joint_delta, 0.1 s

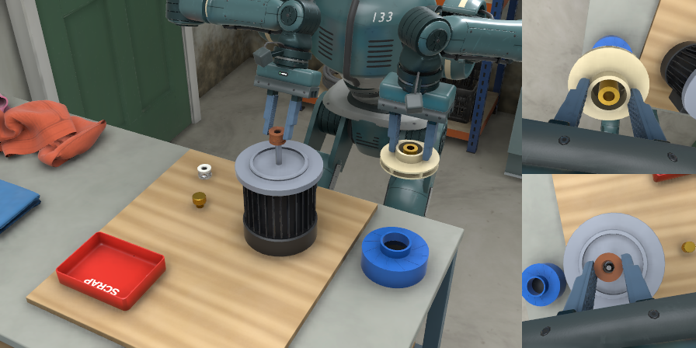R joints 109 15 -86 93 -96 93 -102, 496 2 263, 43 0 -90, 1 -100 1, 31. L joints 119 42 -97 80 -71 106 -141, 499 254 299, 0 0 -100, 0 -100 0, 47. Torso joints 329. Base. Camera 1436 504 936, -70 -41 -59, -48 88 -3

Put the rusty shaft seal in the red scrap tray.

R528524520465516519442469 L498498499498499499499491 B500500500
